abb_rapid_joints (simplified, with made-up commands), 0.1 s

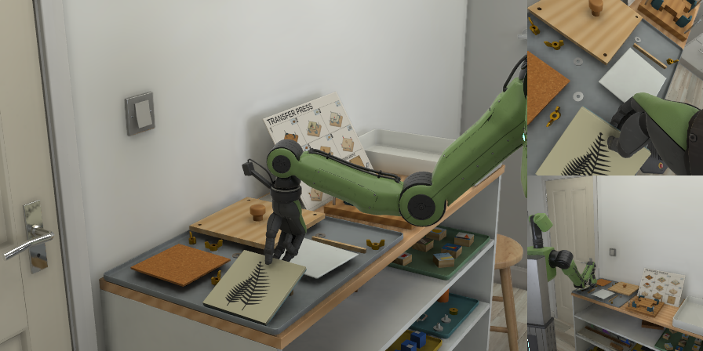R joints 37 1 73 -110 113, 603 -157 75, 24 54 -81, -31 -74 -59, 12, tips 16 38 122, 23 64 125, 6 67 124, -10 41 62. Torso joints 784. Base. Camera 262 1329 766, 22 -92 -31, -97 -22 -2
MoveAbsJ [37.0,1.2,73.4,-110.0,112.6], v10, fine, tool0;
g_MoveTo 12.5;
Set_thumb [15.9,37.7,122.1];
Set_index [23.3,63.8,124.6];
Set_middle [6.0,66.6,124.2];
Set_ring [-10.1,41.0,61.8];
Set_torso [783.5];
Set_base [0.0,0.0,0.0];

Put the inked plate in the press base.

MoveAbsJ [36.3,1.2,79.6,-112.6,112.1], v300, fine, tool0;
g_MoveTo 0.0;
Set_thumb [15.9,42.7,121.1];
Set_index [23.3,59.8,123.6];
Set_middle [6.0,63.6,123.2];
Set_ring [-10.1,41.0,60.8];
